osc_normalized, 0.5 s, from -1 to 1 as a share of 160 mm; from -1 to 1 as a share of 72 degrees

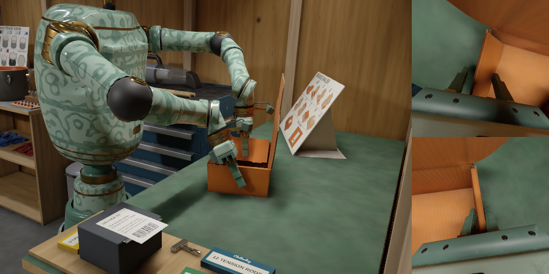R 535 -180 39, 50 -13 -85, 8 -98 20, 20. L 517 64 50, 10 3 -99, 7 -100 -2, 54. Base. Camera 636 -1110 450, -21 93 -29, 97 23 3

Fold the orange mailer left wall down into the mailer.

[-0.001, 0.000, 0.001, -0.001, -0.005, -0.004, 0.68, -0.021, 0.086, -0.035, 0.068, -0.144, -0.006, -0.42, 0.000, 0.000, 0.000]
